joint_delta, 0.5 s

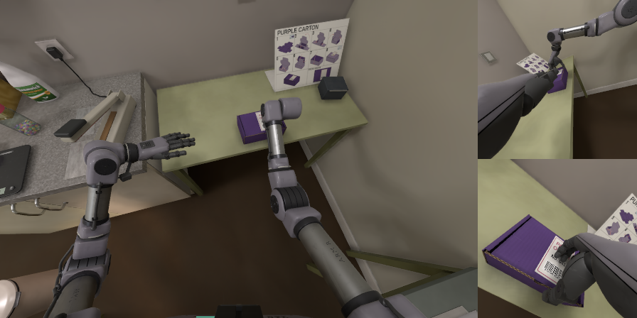R joints 44 -12 62 -6 -75 -7, 686 -142 872, -9 -2 -100, 97 22 -10, 68, tips 15 6 125, 24 89 125, 5 90 125, -14 87 122, -36 87 109. L joints 11 36 120 77 -81 -22, 468 244 946, 1 -31 -95, -59 77 -26, 28, tips 56 -103 74, 30 -143 97, 5 -150 107, -20 -145 98, -44 -122 85. Torso joints 421. Base. Head 0 66. Camera 220 0 1511, 41 0 -91, 0 -100 0

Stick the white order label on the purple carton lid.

R491499512499494498499t500501500i499499501m500500501r500500500l500500500 L498502502501501501501t500500500i499500500m500496495r500500500l500500500 B500500500
